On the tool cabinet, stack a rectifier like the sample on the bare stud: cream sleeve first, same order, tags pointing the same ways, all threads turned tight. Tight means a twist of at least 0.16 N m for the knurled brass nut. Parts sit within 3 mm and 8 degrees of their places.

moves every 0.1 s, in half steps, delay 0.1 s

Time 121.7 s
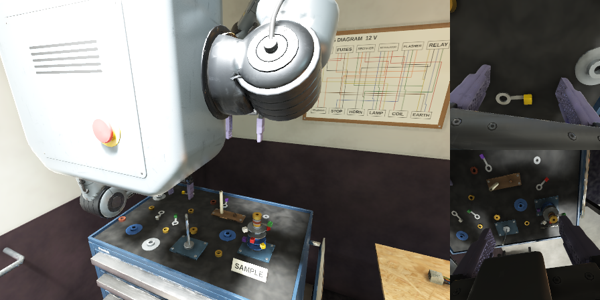C519 R515558431500600500590500457094e544438378 L449637481500600500410500543094e412590399

hold
L500484500505500497500
L501462503512500496500
L503430505520500490500
L503398509528500486500
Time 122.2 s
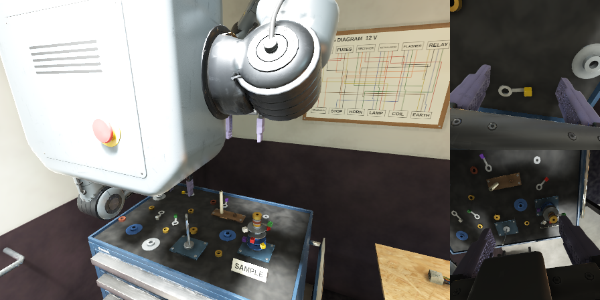C519 R515558431500600500590500457094e544438378 L450631481503600506410500543094e411590397

L503380509535500484500
L505374510537500483500
L504382508533500484500
L504400508528500486500
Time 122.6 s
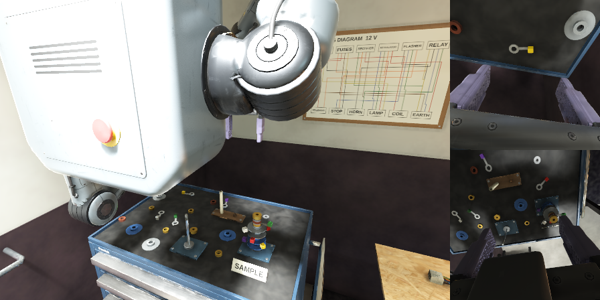C519 R515558431500600500590500457094e544438378 L450604483515594532410500543094e409591392

L503426505522500490500
L501452503515500494500
L501476503508500496500
L501492503
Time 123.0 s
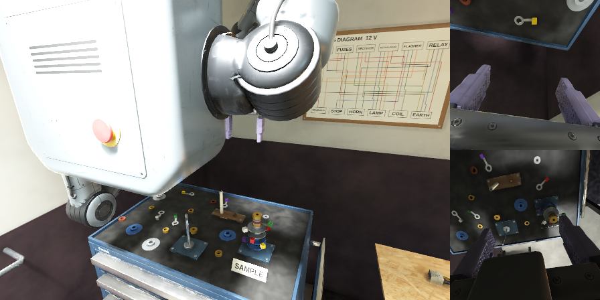C519 R515558431500600500590500457094e544438378 L451590484521587545410500543094e408591390

hold
hold
R500498500 L500498500
R500490500e500492500 L500492500e500492500
R500478500e500478500 L500478500e501478498
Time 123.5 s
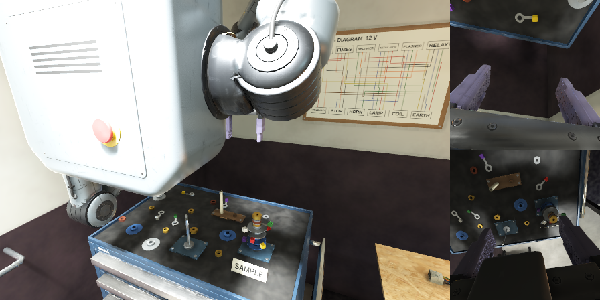C519 R515558431500600500590500457094e544438378 L451589484521587545410500543094e408591390

R500464500e500464500 L500464500e500464500
R500454500e501456496 L500454500e501458504
R500450500e499456496 L500450500e501458504
R500454500e499456496 L500452500e501458504
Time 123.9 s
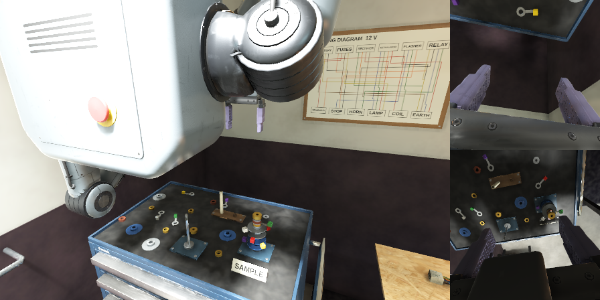C519 R515549431500600500590500457094e544431377 L451580484521587545410500543094e409584391

R500458500e500460500 L500458500e500460500
R500462500e501462503 L500462500e501460498
R500460500e500460500 L500462500e500460500
R500462500e499460502 L500464500e499460497
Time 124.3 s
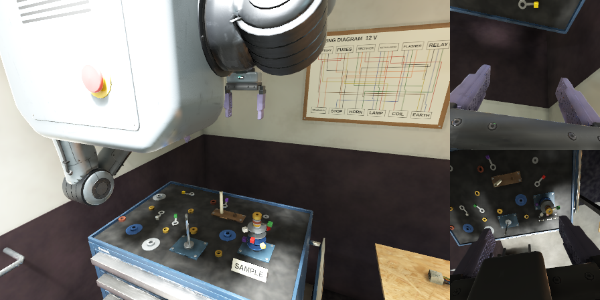C519 R515540431500600500590500457094e544422376 L451571484521587545410500543094e409575391

R500462500e499460502 L500462500e499460497
R500462500e499460502 L500460500e500460500
R500464500e501462503 L500464500e499460497
R500474500e501468509 L500474500e499462491
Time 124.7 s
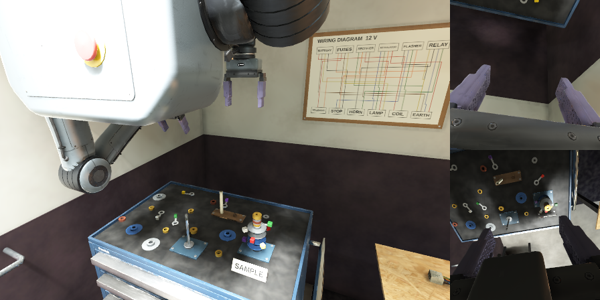C519 R515531431500600500590500457094e544413377 L451562485521587545410500543094e409566391

Re500482506 Le498478493
R500498500 L500498500
hold
hold
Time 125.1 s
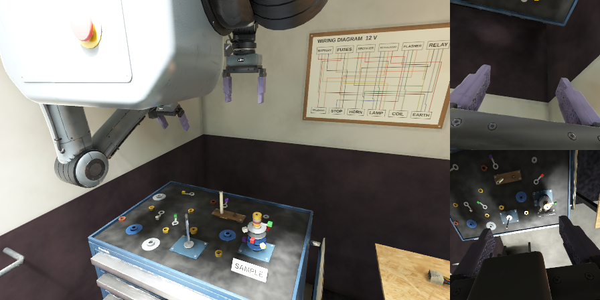C519 R515529430500600500590500457094e544409378 L451560484521587545410500543094e408561390

hold
hold
B498499495
B494496486
B490493474
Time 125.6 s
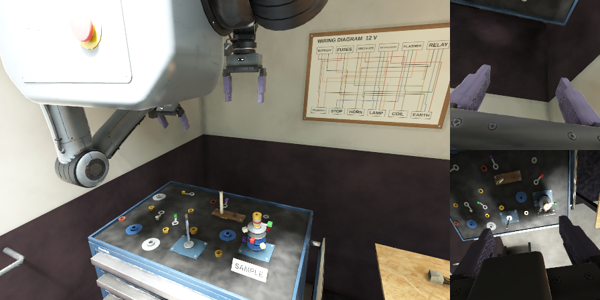C519 R515529430500600500590500457094e544409377 L451560484521587545410500543094e409561390

B486490464
B481488454
B477485446
B474484438
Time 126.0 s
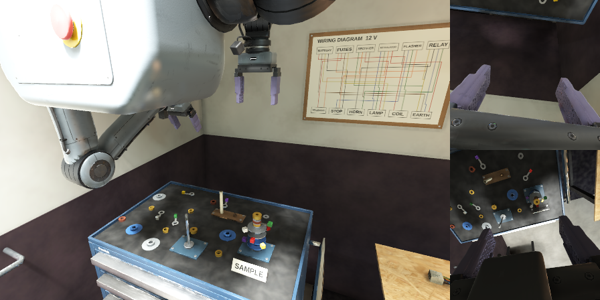C519 R524528417500600500585500447094e547409361 L467560477526587543415500552094e414561388

B472483432
B471482428
B469480425
B468480423
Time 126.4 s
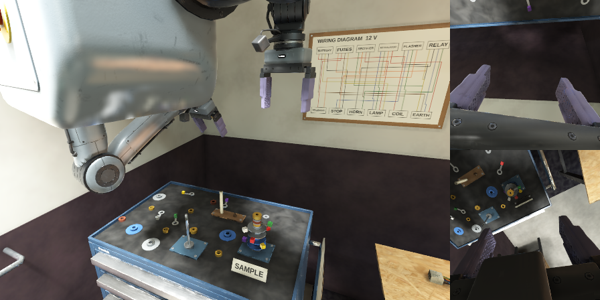C519 R538529387500600500573500431094e549409328 L493560459534587536427500569094e424561382

B468481423
B469481425
B470482428
B473483433
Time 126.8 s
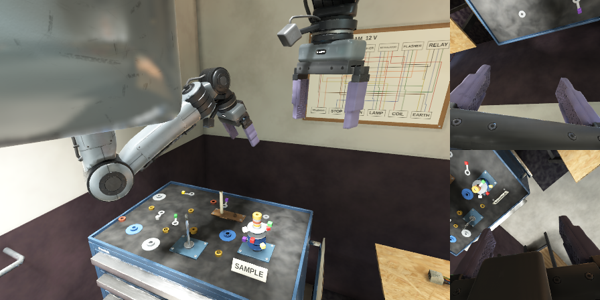C519 R545529352500600500554500416094e542409291 L519560431542587527445500584094e433561373

B475485439
B478486447
B482488456
B487491466
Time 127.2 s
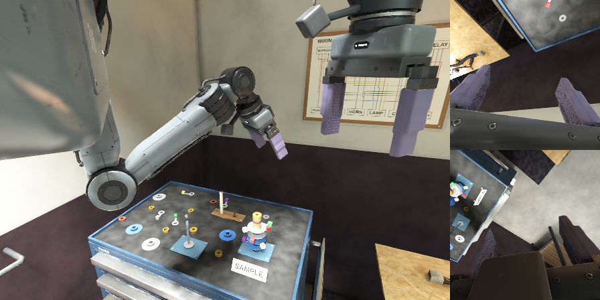C519 R545529322500600500537500407094e530409263 L534560405546587519462500593094e439561365

B491494476
B495496487
hold
hold
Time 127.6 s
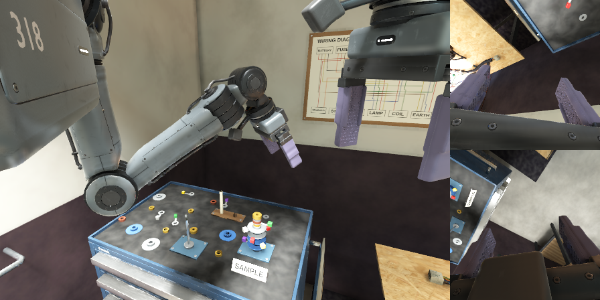C519 R543529310500600500530500405094e524408253 L539560393547587515470500595094e441561361

hold
hold
hold
L502498501
L509494499503502497500
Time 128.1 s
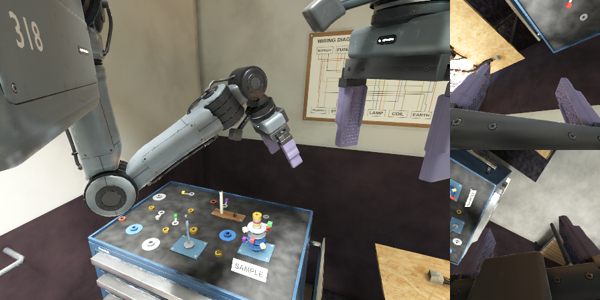C519 R543528310500600500530500405094e524408253 L539560393548587515470500595094e441561360

L522482497508506494500
L538468494514508490500
L554454490520512484500
L565444482524518478500e523492546
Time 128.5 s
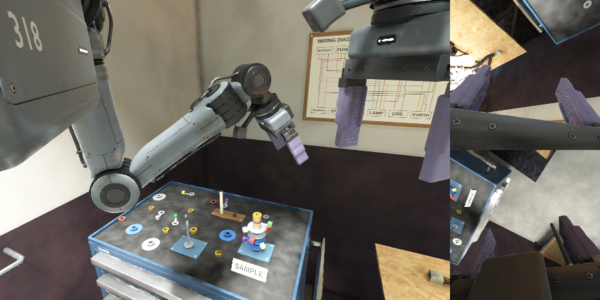C519 R543528310500600500530500405094e524408253 L544556393552583518473495596094e443561365

L574436468527524475500e528490549
L579432452528528472500e531482565
L577432439531534470500e531476578
L569440424530540472500e532468582
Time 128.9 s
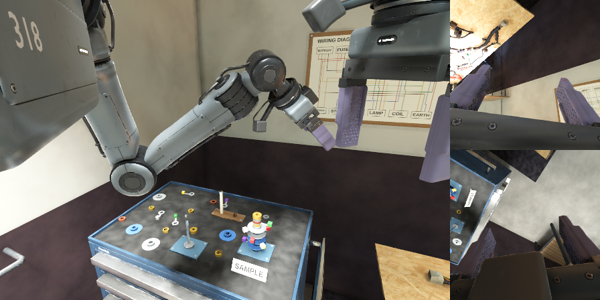C519 R543529310500600500530500405094e524408253 L560542386569568524487479597094e448558379

L555458411529544476500e530458586
L538482403527550482500e527450589
L518514407524552491500e523442590
L496546423520552503500e515432589
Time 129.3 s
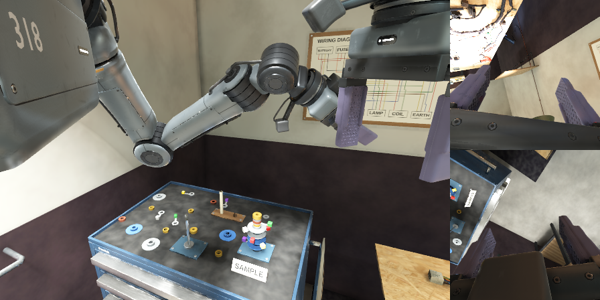C519 R543529310500600500530500405094e524409253 L572533368586550512512457590094e456548400

L471578446518550515500e506424589
L450604479516544527500e499418586
L427620516515534537500e492412582
L409624552513524544500e482410574
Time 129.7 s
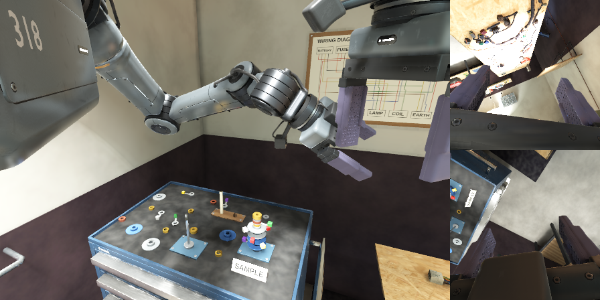C519 R543529310500600500530500405094e524408253 L567549356581557489546448572094e458532419

L390620584512514552500e477410564
L377606604511504556500e472414554
L370588617509494556500e466420546
L365570620507484555500e463428536
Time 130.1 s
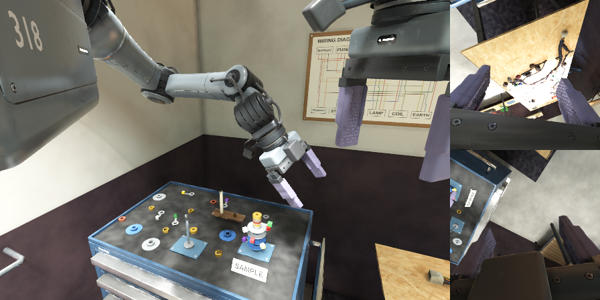C519 R543528310500600500530500405094e524408253 L544574372554583487570464561094e452513433

L365550613506480552500e463436528
L374534599506478546500e466446520
L388520585504478539500e466458514
L404510567504480533500e472468510
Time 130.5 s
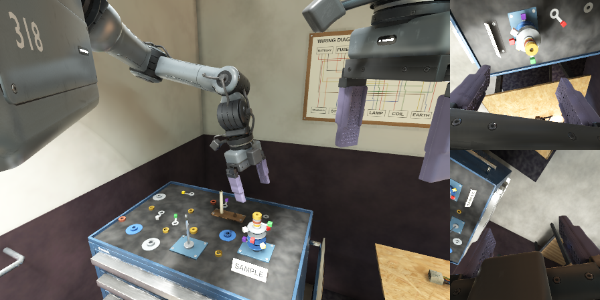C519 R543529310500600500530500405094e524409253 L515586397520598497570488570094e443499440

L425504549503482524500e479474506
L450502530503488518500
L473500516501494509500
hold
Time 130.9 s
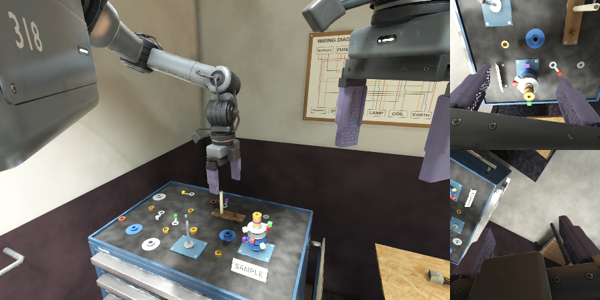C519 R543529310500600500530500405094e524409253 L499587408501600500562499579094e438493441

hold
hold
L500500500
L500504506500500500460
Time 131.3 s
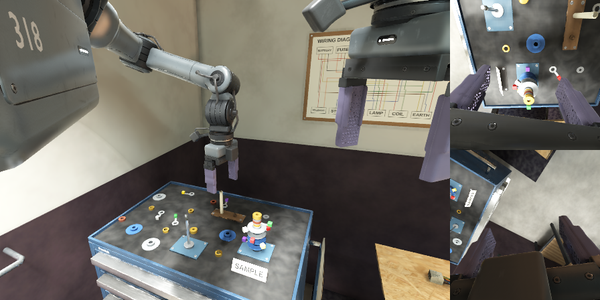C519 R543528310500600500530500405094e524409253 L498587409500600500561500579094e437492441

L498516525500500500460
L494530549500502500460
L491544577
L493556597500504500460
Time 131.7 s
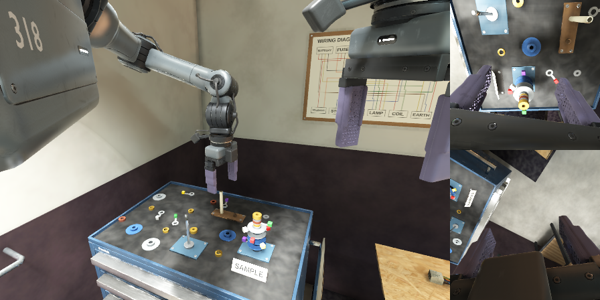C519 R543528310500600500530500405094e524409253 L497590414500600500561500579084e436492441

L491562604502504501460
L491560602502504501500
L494552589
L496540570501502498500
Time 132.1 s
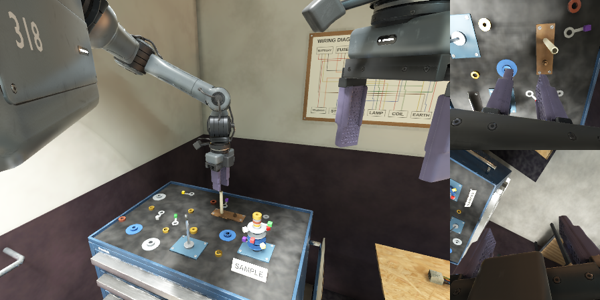C519 R543529310500600500530500405094e524409253 L495604436499600500564500577030e434494441

L496528545
L497516528
hold
hold
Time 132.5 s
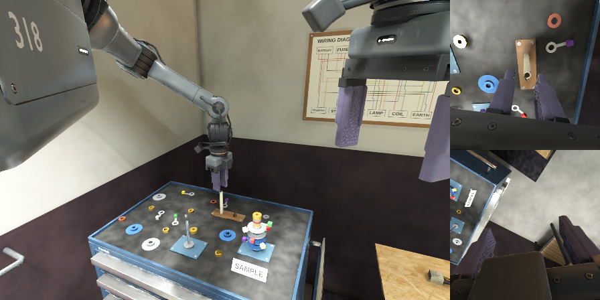C519 R543528310500600500530500405094e524409253 L494610448500600500564500577030e436496440

hold
hold
L503526499500502500491
L503554499
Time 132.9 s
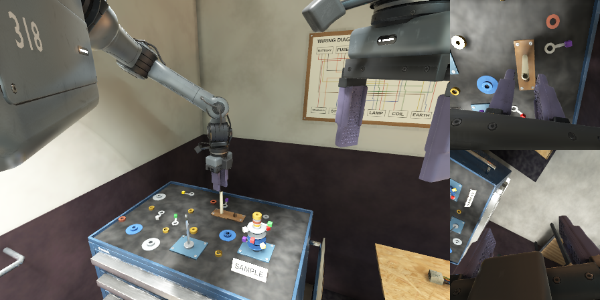C519 R543528310500600500530500405094e524409253 L494610448500600500564500577030e436496440

L503572497e533534490
L502574501
L502558501
L498538499
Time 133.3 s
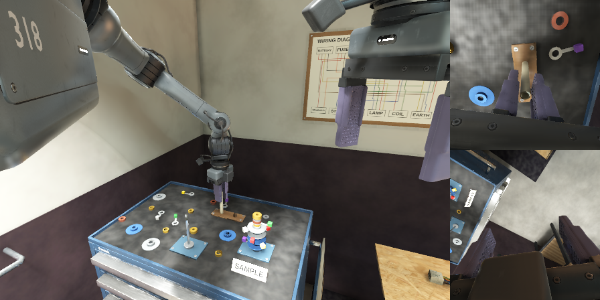C519 R543528310500600500530500405094e524408253 L495624448500600500565500576021e442504438

L499516502
L500504500
L500500500
hold
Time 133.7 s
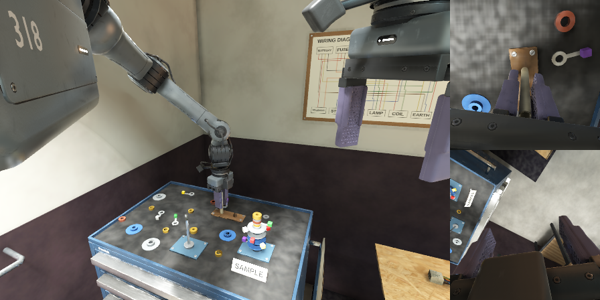C519 R543528310500600500530500405094e524408253 L495630448500600500565500576021e444507437

L500500500500500500479
hold
hold
hold
hold
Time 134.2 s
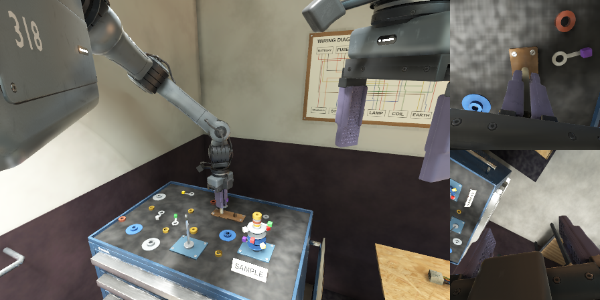C519 R543528310500600500530500405094e524408253 L495630448500600500565500576011e444507437

hold
L500496500
L500478500
L500456500
L499438497
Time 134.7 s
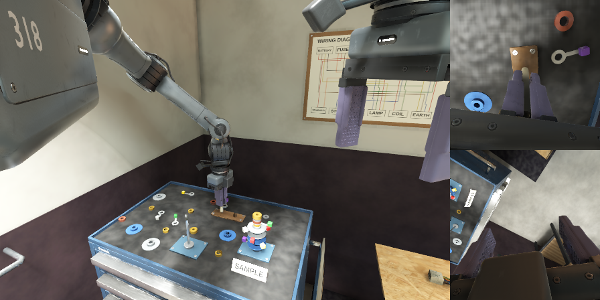C519 R543528310500600500530500405094e524408253 L495626448500600500565500576011e443506437

L496426492
L486432479
L478444463
L468458443
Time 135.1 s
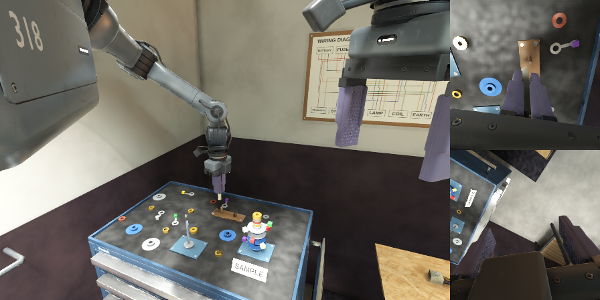C519 R543528310500600500530500405094e524408253 L493611444500600501565499576011e436497440

L457466427
L449468413
L445466406
L444466403
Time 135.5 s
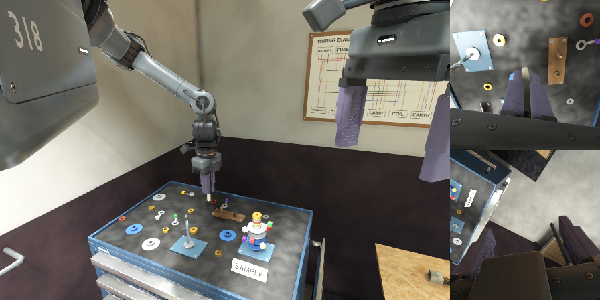C519 R543528310500600500530500405094e524408253 L483603427500600501565499576011e426490441

L447468406
L453472419
L464478437
L476486458
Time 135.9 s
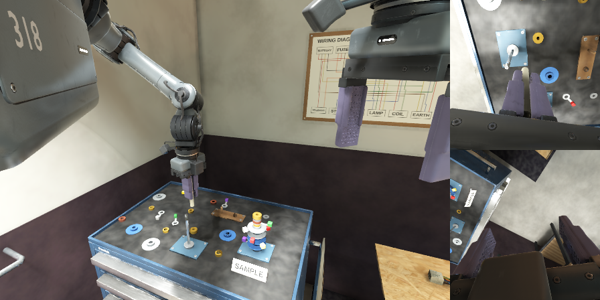C519 R543529310500600500530500405094e524408253 L472596408500600501565499576011e420485441

L485492476
L494496487
hold
hold
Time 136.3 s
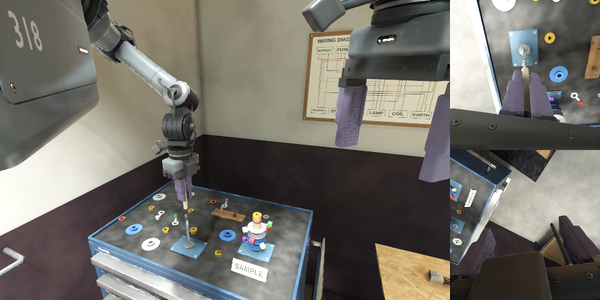C519 R543528310500600500530500405094e524408253 L469595403500600500565500576011e419484440

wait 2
L500504500
L500510500
L500512500
L498512499
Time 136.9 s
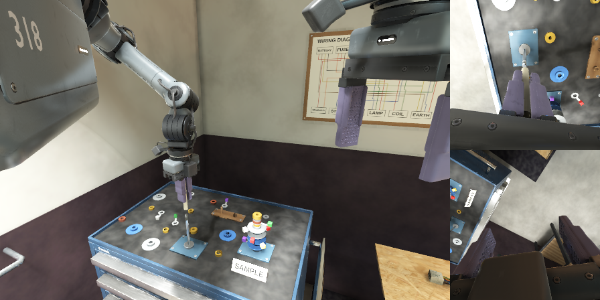C519 R543528310500600500530500405094e524408253 L469596403500600500565500576011e419484440

L498512499
L501510498
L501510498
L500512500
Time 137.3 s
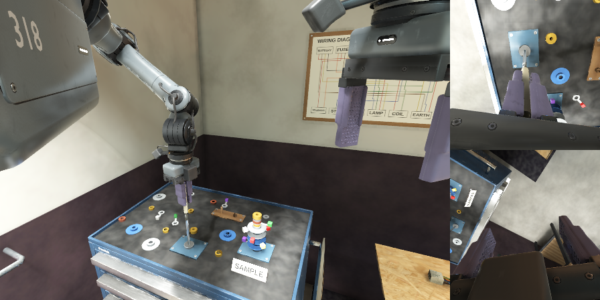C519 R543528310500600500530500405094e524408253 L469598403500600500565500576011e420486441

L499512502
L500510500
L500508500
L500506500
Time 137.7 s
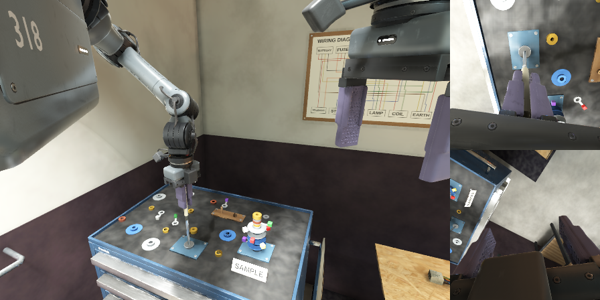C519 R543528310500600500530500405094e524408253 L469601403500600500565500576011e421487440

hold
hold
L500518500
L500538500
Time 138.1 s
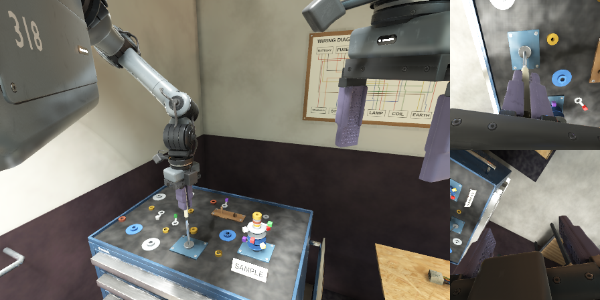C519 R543528310500600500530500405094e524408253 L469602403500600500565500576011e421488440

L500554500
L500562500
L500564500
L500562500e525532496
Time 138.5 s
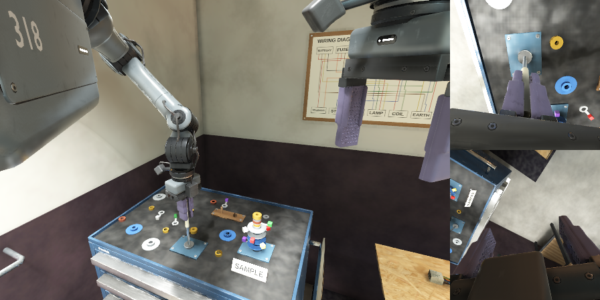C519 R543528310500600500530500405094e524408253 L469613403500600500565500576011e425494440

L500554500
L500544500
L498532499
L500518500
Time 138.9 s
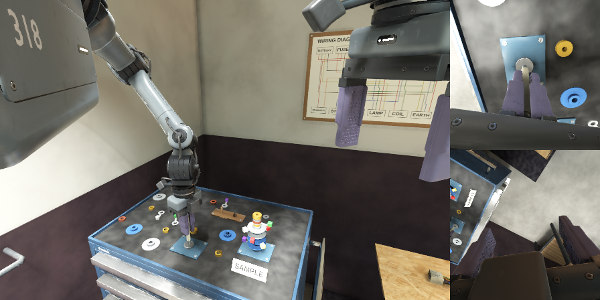C519 R543528310500600500530500405094e524408253 L469625403500600500565500576011e429501439

L500508500
hold
hold
hold
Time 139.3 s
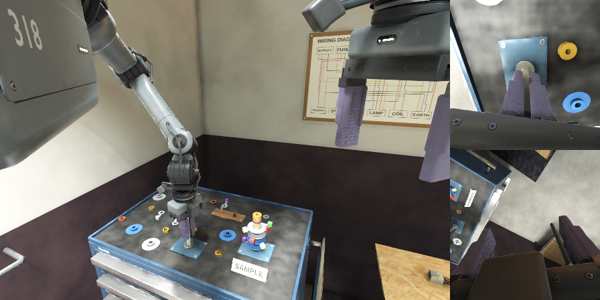C519 R543529310500600500530500405094e524408253 L469628403500600500565500576011e430502438

L500500500500498500529
hold
hold
hold
hold
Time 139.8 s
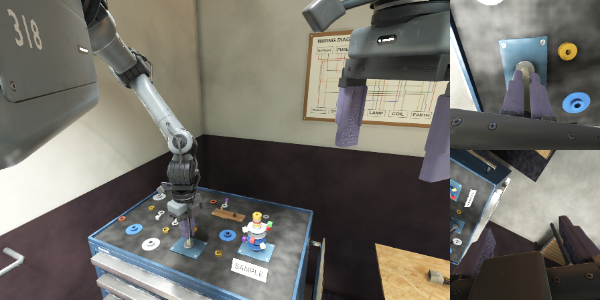C519 R543528310500600500530500405094e524408253 L469628403500600500564500576011e430502438

hold
hold
hold
L500486500
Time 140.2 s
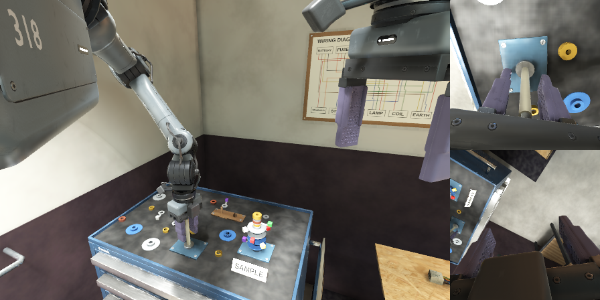C519 R543528310500600500530500405094e524408253 L469628403500600500564500576040e430502438

L500464500
L501436503
L501410504
L503408516501500503500
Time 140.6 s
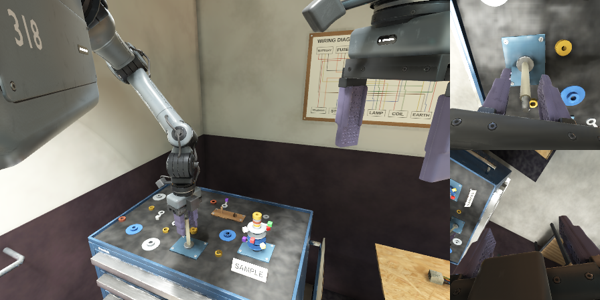C519 R543528310500600500530500405094e524408253 L469620403500600500564500577040e427498439

L508428534504502506500
L514462559507502511500
L522498587510500514500
L526526606513498517500
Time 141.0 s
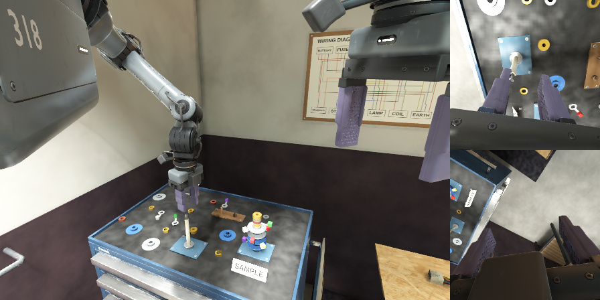C519 R543529310500600500530500405094e524408253 L471604411496600503565500576040e424489441

L526546612515500518500
L526556612515500518500
L527560610515500518500e566548490
L529560611516500516500e575548485
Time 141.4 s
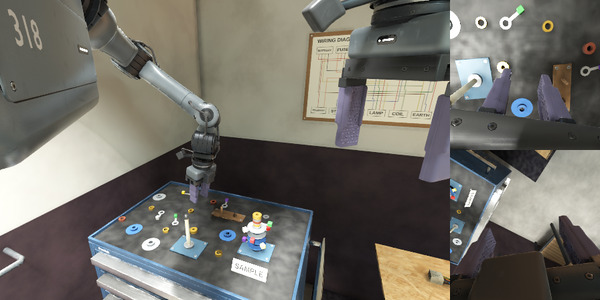C519 R543529310500600500530500405094e524408253 L476613435483598513565501576040e433497440

L526558612516502516500
L523552601514502515500
L520546585513500513500
L515534564511500510500
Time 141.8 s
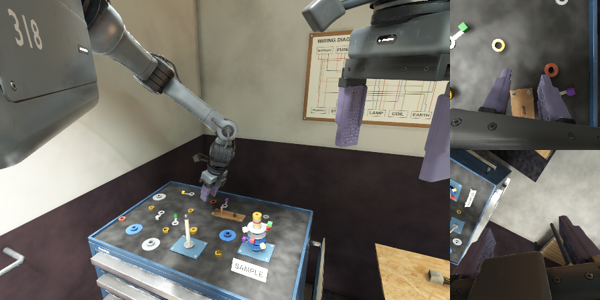C519 R543528310500600500530500405094e524408253 L482626458471593523565501576040e450509435

L509522543508500507500
L506512525
hold
hold
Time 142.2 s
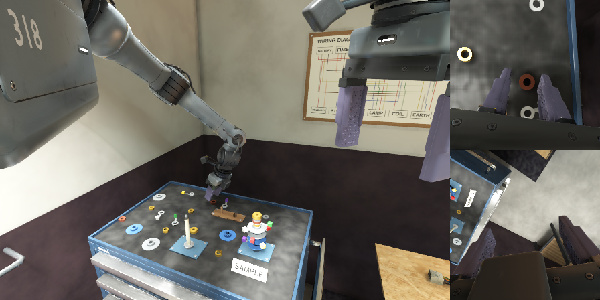C519 R543528310500600500530500405094e524408253 L484631469466590527564501577040e460515430

hold
L501516503502502501496
L503530505
L504532501500500500500
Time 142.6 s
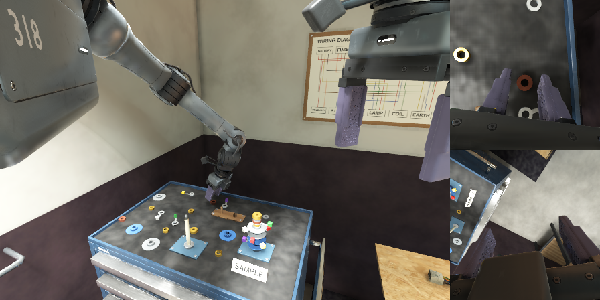C519 R543528310500600500530500405094e524408253 L484632469466590529565500576040e461516429

L502522501
L500512500
hold
hold
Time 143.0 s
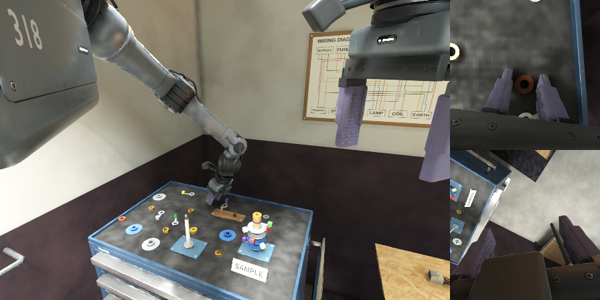C519 R543528310500600500530500405094e524408253 L485637469466590528565500576036e465520425

hold
hold
hold
L500500500500500500464
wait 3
